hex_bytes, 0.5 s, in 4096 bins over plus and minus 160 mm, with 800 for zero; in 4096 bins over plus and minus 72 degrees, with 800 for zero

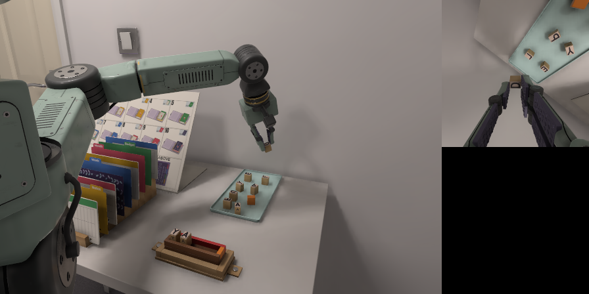R 127 245 764, 25 87 42, -93 34 -15, 20. Base. Camera 387, 0 33 94, 100 0 0

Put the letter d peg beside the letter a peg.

94792E5BF9717653DBDC1800800800
